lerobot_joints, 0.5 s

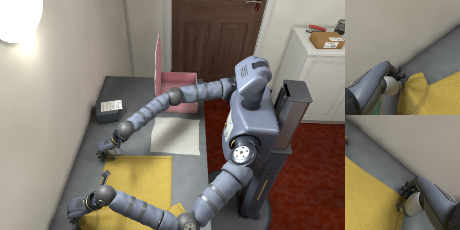R joints 86 -11 -86 46 53 -68 58, 678 131 816, 0 0 -100, 100 8 0, 23, tips 15 28 124, 21 66 126, 4 66 125, -12 67 122, -28 68 109. L joints 59 48 -35 73 49 -67 14, 699 426 849, 13 1 -99, -99 -8 -13, 0, tips 14 -54 119, 23 -55 125, 3 -55 123, -12 -52 122, -28 -54 109. Torso joints 533. Base. Camera 293 864 1879, 7 -71 -70, -99 -11 1
{"right_j1.pos": 85.7, "right_j2.pos": -11.2, "right_j3.pos": -86.3, "right_j4.pos": 45.7, "right_j5.pos": 53.3, "right_j6.pos": -68.3, "right_j7.pos": 58.0, "right_grip.pos": 24, "right_thumb_x.pos": 15.1, "right_thumb_y.pos": 27.8, "right_thumb_z.pos": 123.9, "right_index_x.pos": 21.1, "right_index_y.pos": 65.7, "right_index_z.pos": 125.7, "right_middle_x.pos": 3.9, "right_middle_y.pos": 65.5, "right_middle_z.pos": 125.3, "right_ring_x.pos": -12.3, "right_ring_y.pos": 66.6, "right_ring_z.pos": 121.8, "right_little_x.pos": -28.0, "right_little_y.pos": 68.5, "right_little_z.pos": 109.5, "left_j1.pos": 58.9, "left_j2.pos": 47.5, "left_j3.pos": -35.1, "left_j4.pos": 72.7, "left_j5.pos": 48.7, "left_j6.pos": -67.5, "left_j7.pos": 14.0, "left_grip.pos": 0, "left_thumb_x.pos": 14.1, "left_thumb_y.pos": -53.7, "left_thumb_z.pos": 118.8, "left_index_x.pos": 23.0, "left_index_y.pos": -55.3, "left_index_z.pos": 124.9, "left_middle_x.pos": 3.2, "left_middle_y.pos": -54.7, "left_middle_z.pos": 122.9, "left_ring_x.pos": -12.1, "left_ring_y.pos": -52.0, "left_ring_z.pos": 121.7, "left_little_x.pos": -27.6, "left_little_y.pos": -53.9, "left_little_z.pos": 109.1, "t1.pos": 532.9, "forward.pos": 0.0, "left.pos": 0.0, "turn_left.pos": 0.0}

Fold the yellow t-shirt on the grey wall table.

{"right_j1.pos": 85.4, "right_j2.pos": -10.4, "right_j3.pos": -86.5, "right_j4.pos": 47.6, "right_j5.pos": 52.8, "right_j6.pos": -68.7, "right_j7.pos": 59.2, "right_grip.pos": 0, "right_thumb_x.pos": 16.9, "right_thumb_y.pos": 45.1, "right_thumb_z.pos": 119.5, "right_index_x.pos": 20.6, "right_index_y.pos": 55.5, "right_index_z.pos": 123.1, "right_middle_x.pos": 3.9, "right_middle_y.pos": 60.9, "right_middle_z.pos": 124.2, "right_ring_x.pos": -12.3, "right_ring_y.pos": 59.6, "right_ring_z.pos": 121.8, "right_little_x.pos": -28.0, "right_little_y.pos": 61.5, "right_little_z.pos": 109.5, "left_j1.pos": 59.0, "left_j2.pos": 47.5, "left_j3.pos": -35.1, "left_j4.pos": 72.6, "left_j5.pos": 48.7, "left_j6.pos": -67.5, "left_j7.pos": 14.0, "left_grip.pos": 0, "left_thumb_x.pos": 20.4, "left_thumb_y.pos": -77.3, "left_thumb_z.pos": 102.9, "left_index_x.pos": 19.5, "left_index_y.pos": -35.6, "left_index_z.pos": 114.7, "left_middle_x.pos": 4.4, "left_middle_y.pos": -45.2, "left_middle_z.pos": 119.5, "left_ring_x.pos": -12.1, "left_ring_y.pos": -52.4, "left_ring_z.pos": 121.7, "left_little_x.pos": -27.6, "left_little_y.pos": -53.9, "left_little_z.pos": 109.1, "t1.pos": 532.7, "forward.pos": 0.0, "left.pos": 0.0, "turn_left.pos": 0.0}
